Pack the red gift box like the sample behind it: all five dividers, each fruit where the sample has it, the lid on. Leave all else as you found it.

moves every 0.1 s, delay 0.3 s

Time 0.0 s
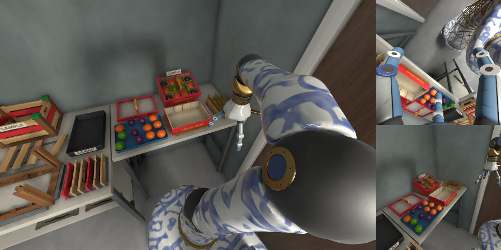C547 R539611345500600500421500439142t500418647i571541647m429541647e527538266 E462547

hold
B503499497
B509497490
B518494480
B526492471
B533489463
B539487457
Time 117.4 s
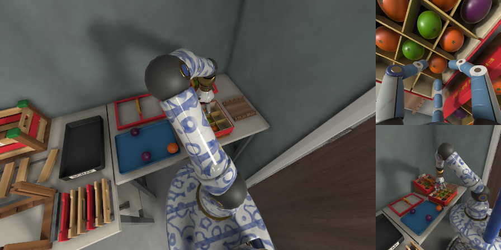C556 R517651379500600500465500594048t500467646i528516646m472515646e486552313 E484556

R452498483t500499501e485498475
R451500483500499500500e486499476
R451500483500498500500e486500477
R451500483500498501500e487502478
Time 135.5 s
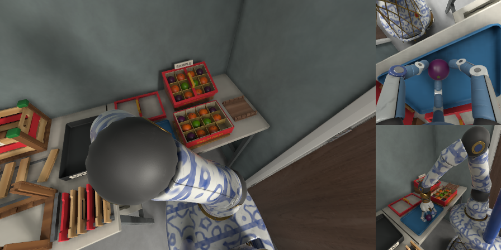C556 R448661317500600500417500555041t500473647i526515647m475515647e481543267 E484556

Rt500508496i490494495m509495495
Rt500509496i489493495m511494495
R500498500m510494496
R500488500
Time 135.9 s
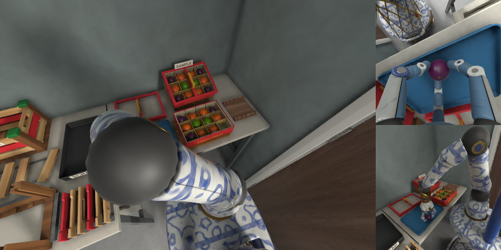C556 R448661317500600500417500555039t500474647i524514647m476514646e481543267 E484556

R501476500
R504466502e525487497
R509462504e531485500
R522471510500499500500e536485508
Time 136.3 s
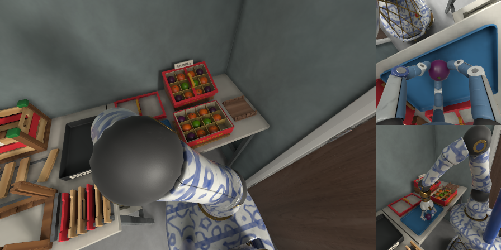C556 R448655317500600500417500555038t500475646i524514646m476514646e485541266 E484556

R536483517500498500500e538487515
R545492521500498500500e539489519
R549497522500497499500e544491525
R551500522500497499500e553494532
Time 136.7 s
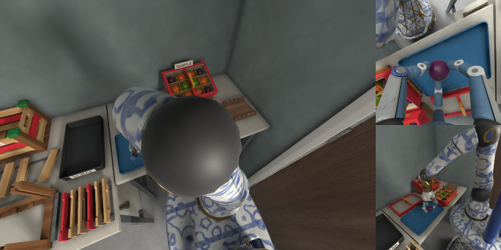C556 R458643321499600500416499554038t500475646i524514646m476514646e501534269 E484556

R551500522500498499500e558498531
R551500522500497499500
R550500522501497499500
R550499523501498499500
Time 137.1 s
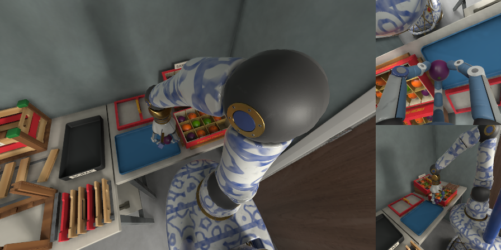C556 R480643330499600500414499551038t500475646i524514646m476514646e525532282 E484556

R551499523500498499500e532506503
R551500523500497499500
R551500523501497499500
R550499522501497499500
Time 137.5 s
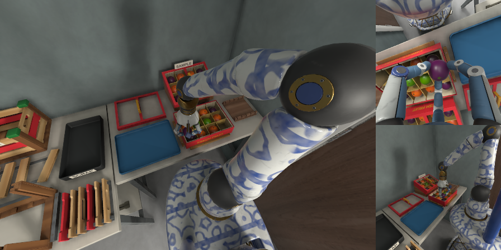C556 R502643340499600500412499547038t500475646i524514646m476514646e542534286 E484556

R550499523501497499500
R551500523
R548503522500498499500
R537514517500498499500
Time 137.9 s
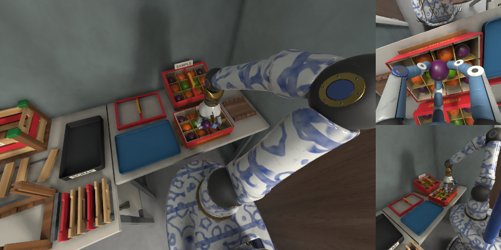C556 R525643350498600500410499543038t500475646i524514646m476514646e555538287 E484556

R524524512501498499500
R511524506
R504520501
R500512500
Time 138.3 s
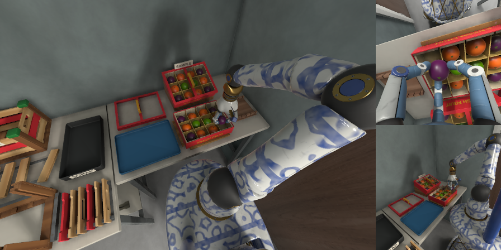C556 R541650357498600499409499540038t500475646i524514646m476514646e565544292 E484556

hold
hold
hold
hold
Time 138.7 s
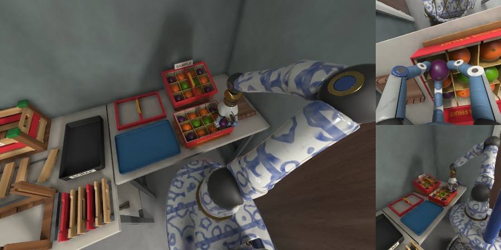C556 R542656357499600500408499540038t500475646i524514646m476514646e566546295 E484556

hold
Rt500504499i495496498m505497498
R501499500t500499500i499500500m501500500
Ri501501500m499500500
R500497500t500499500i501501500m499501500
R499489500t500498500i502501500m498501500
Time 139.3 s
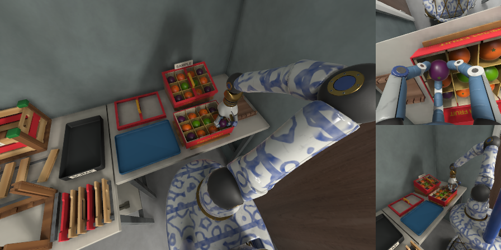C556 R542655357499600500408499540039t500474647i524514646m475514646e566546295 E484556

R500482500m498501500
R500487500t500497500
Rt500497500
Ri501500500
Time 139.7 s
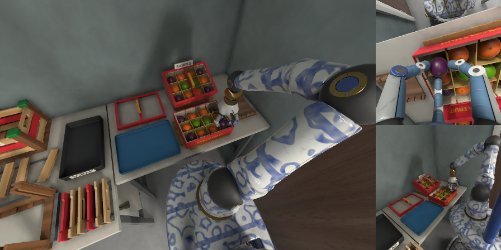C556 R542651357499600500408499540044t500471647i526515647m473515646e565544292 E484556

hold
hold
hold
R499498500t500501500i499500500
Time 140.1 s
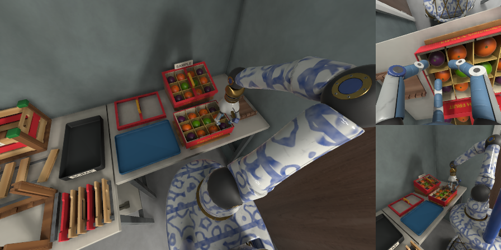C556 R542650357499600500408499540047t500468647i527516647m472516646e565544292 E484556

R493492499500499500500
R485486499500497499500t500504499i494497498m505497499
R471488500500494499500t500502500i498499500m501499500
R457494500500492500500i498499500m501500500
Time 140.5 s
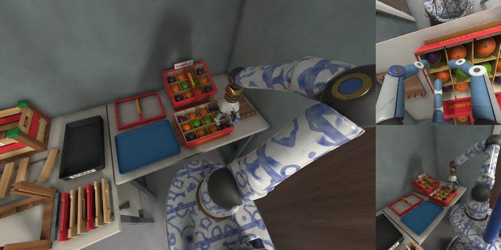C556 R541648357499600500408499540046t500469647i527516647m472516646e564544291 E484556

R451498499500491501500t500504499i495497499m505498499
R450500499500490501500t500501500i499500500m501500500
R450500499500490501500t500504499i496497499m505497499
R449500499500490501500t500499501i502501501m499500501
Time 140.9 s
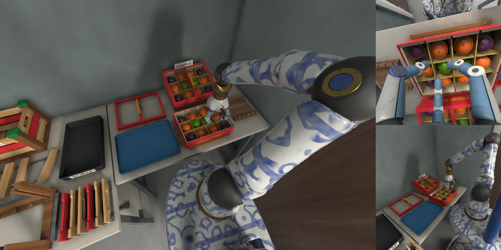C556 R524645357500600500404500529040t500472646i523514646m475514646e558542295 E484556

R449499499500490501500
R450499499500490500500i503502501m498501501
R450499501500491501500
R450499503500491501500
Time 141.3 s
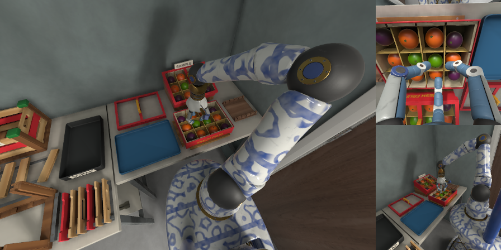C556 R501645357500600500401500514037t500473646i523513646m477513646e551543306 E484556

R451499507500490501500
R451499512501491501500
R452499516501491501500
R453499520500492501500
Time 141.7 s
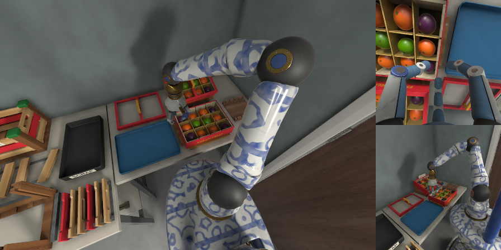C556 R479645359500600500400500499039t500473647i524514647m476514647e541548319 E484556

R455499524500492501500
R457499527501492501500
R459499528501493501500
R459499527501492501500e470542529
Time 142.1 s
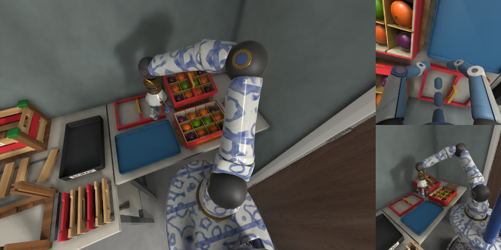C556 R458645368500600499401500486039t500472647i524514647m476514647e527557333 E484556

R465499523501493501500e484572542
R483500516e496571536
R498499510502501501500e502536516
hold
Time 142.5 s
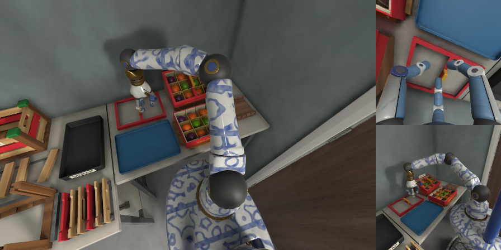C556 R440645379500600499403500474039t500472647i524514647m476514647e515579348 E484556

R501499501501501500500
R501500501
hold
hold
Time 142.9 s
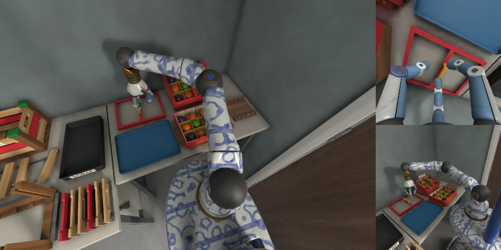C556 R439645381500600500403500475039t500472647i524514647m476514647e515588352 E484556

hold
R501500501
R502500501 B500500502
R504500502500501500500 B500500504
R505499503 B500500506
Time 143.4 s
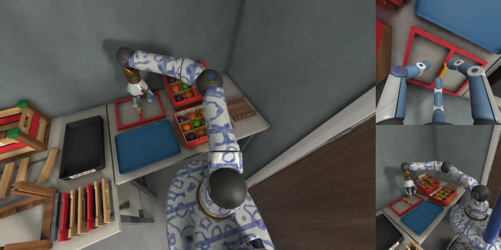C556 R440645381500600500403500476039t500472647i524514647m476514647e515588352 E484556

R506499505500501500500 B500500507
R508500506500502500500 B500500509
R510500506500503500500 B500500511
R511500507500503500500 B500500513
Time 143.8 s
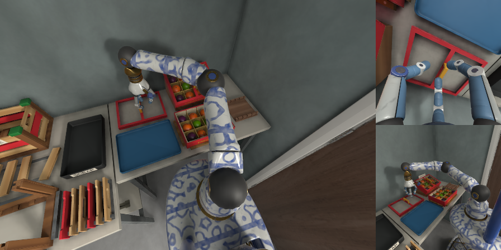C556 R442645383500600500403500477039t500472647i524514647m476514647e517588352 E484556

R512500508500503500500 B500500514
R514500509500503500500 B500500515
R516499510500503500500 B500500516
R517499510500503500500 B500500518
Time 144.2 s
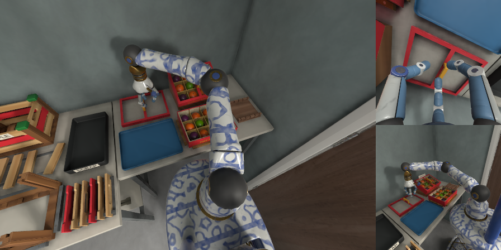C556 R447645386499600500402499481039t500472647i524514647m476514647e520588352 E484556

R518500510500504500500 B500500520
R518500510500504500500 B500500521
R519500511500504500500 B500500521
R521500511500505500500 B500500521
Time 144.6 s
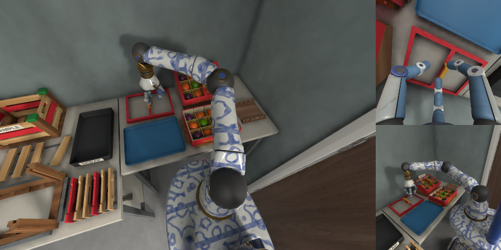C556 R454645390499600500401499487039t500472647i524514647m476514647e526587352 E484556

R521499511500505500500 B500500522
R522499511500505499500e513503499 B500500523
R522500510500504499500 B500500524
R523500510500504500500 B500500524
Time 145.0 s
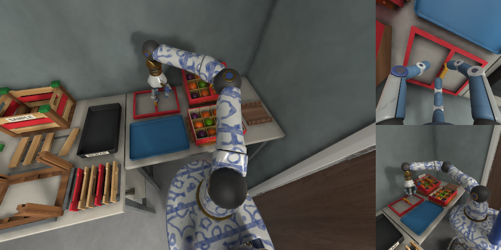C556 R463645395499600500400499494039t500472647i524514647m476514647e532587351 E484556

R523499510500505500500 B500500523
R523500509500505500500 B500500523
R523500508500505500500 B500500524
R523500508500504500500 B500500523
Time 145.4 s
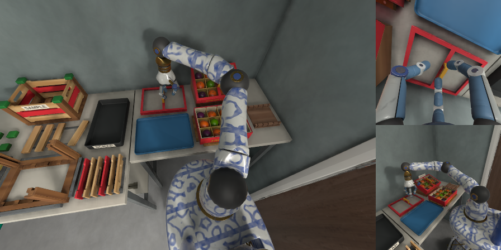C556 R473644399499600500400499501039t500472647i524514647m476514647e538587351 E484556

R522500508500504499500 B500500522
R522500507500505499500 B500500522
R522499506500505500500 B500500521
R521499506500504500500 B500500520
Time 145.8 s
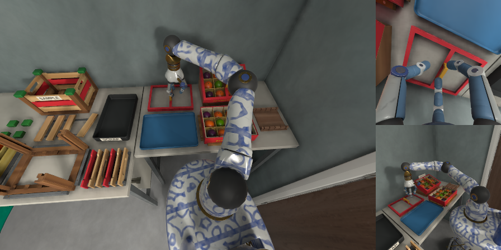C556 R483645403499600500400499508039t500472647i524514647m476514647e544587349 E484556

R519500506500503500500 B500500519
R518500504500503500500 B500500518
R517500503500504500500 B500500517
R515500503500503500500 B500500515
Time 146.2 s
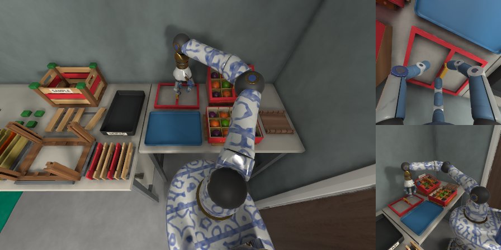C556 R493644406499600500401499514039t500472647i524514647m476514647e550587347 E484556

R514500504500503499500 B500500514
R513499503e507503498 B500500512
R511499502501502500500 B500500511
R509500501500502500500 B500500509
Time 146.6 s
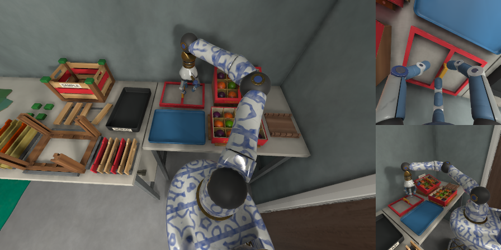C556 R500645407499600500402499519039t500472647i524514647m476514647e553587346 E484556

R507500501 B500500507
R506500501500501500500 B500500506
R504500501
B500500502
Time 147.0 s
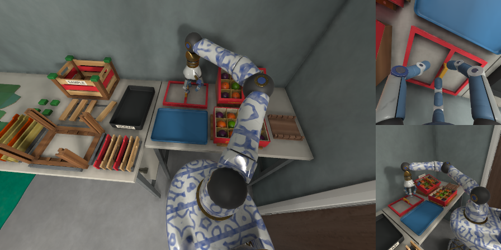C556 R504644408500600500402500521039t500472647i524514647m476514647e556588345 E484556

hold
hold
hold
R495502510500498500500e488499505
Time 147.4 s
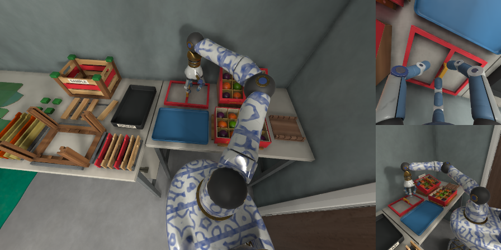C556 R505645408500600500402499522039t500472647i524514647m476514647e556588345 E484556

R489504522500496500500e474499510
R484507530500495500500
R484508531501495500500
R487511523501496500500
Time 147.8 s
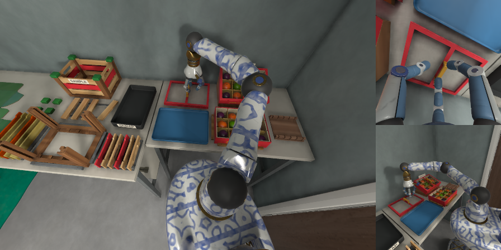C556 R503646413499600500402499519039t500472647i524514647m476514647e551588347 E484556

R492511513
R497507506501499499500
hold
hold
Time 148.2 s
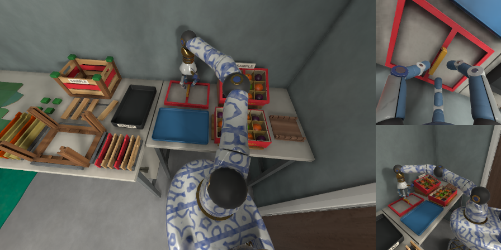C556 R498650423499600499401499514039t500472647i524514647m476514647e538593352 E484556

hold
R500507500
R500515499500500501500
R500517499
